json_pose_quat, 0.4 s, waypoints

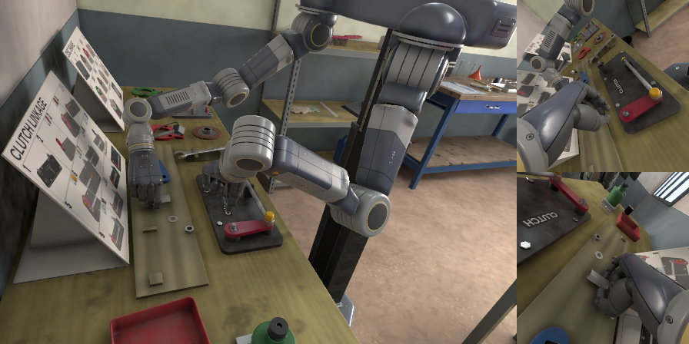R 573 18 -1, -1 10 -100, -7 99 10, 7, tips 18 31 106, 18 62 108, 6 44 64, -10 41 57, -21 40 52. L 436 185 113, -1 -2 -100, 1 100 -2, 3, tips 15 -38 125, 24 -56 125, 7 -56 125, -10 -40 66, -22 -40 59. Base. Camera 632 694 527, -38 -77 -51, -92 36 15
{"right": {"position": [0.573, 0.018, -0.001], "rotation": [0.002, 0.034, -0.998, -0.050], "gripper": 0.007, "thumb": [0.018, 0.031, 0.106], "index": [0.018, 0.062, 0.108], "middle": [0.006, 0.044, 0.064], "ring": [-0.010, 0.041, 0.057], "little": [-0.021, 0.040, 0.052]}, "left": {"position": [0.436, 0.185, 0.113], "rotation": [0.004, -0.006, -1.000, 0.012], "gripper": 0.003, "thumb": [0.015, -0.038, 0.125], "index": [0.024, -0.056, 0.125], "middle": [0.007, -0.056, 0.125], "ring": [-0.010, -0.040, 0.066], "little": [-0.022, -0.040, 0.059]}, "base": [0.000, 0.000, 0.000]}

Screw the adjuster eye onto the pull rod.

{"right": {"position": [0.571, 0.016, 0.021], "rotation": [-0.002, -0.004, -0.999, -0.046], "gripper": 0.000, "thumb": [0.018, 0.035, 0.104], "index": [0.019, 0.055, 0.105], "middle": [0.006, 0.044, 0.063], "ring": [-0.010, 0.042, 0.057], "little": [-0.021, 0.041, 0.052]}, "left": {"rotation": [0.003, -0.006, -1.000, 0.011], "index": [0.024, -0.057, 0.126], "middle": [0.006, -0.057, 0.126], "little": [-0.021, -0.040, 0.059]}}
